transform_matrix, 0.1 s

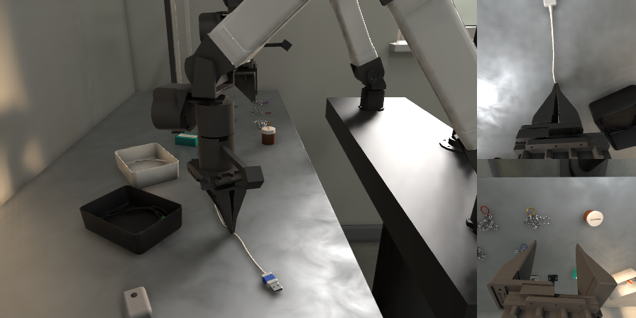R 391 -265 109, -2 2 -100, 4 100 2, 75. L 416 237 13, 0 -1 -100, 86 51 0, 0. Camera 368 718 335, 7 -92 -39, -100 -6 -2
right matrix: -0.999 0.045 -0.021 0.391 0.044 0.999 0.025 -0.265 0.022 0.024 -0.999 0.109; gripper: 0.075
left matrix: -0.507 0.862 -0.001 0.416 0.862 0.507 -0.007 0.237 -0.006 -0.004 -1.000 0.013; gripper: 0.000

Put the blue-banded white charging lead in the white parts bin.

right matrix: -0.999 0.046 -0.020 0.391 0.045 0.999 0.025 -0.265 0.021 0.024 -0.999 0.109
left matrix: -0.521 0.853 -0.013 0.410 0.853 0.521 -0.004 0.238 0.004 -0.013 -1.000 0.039
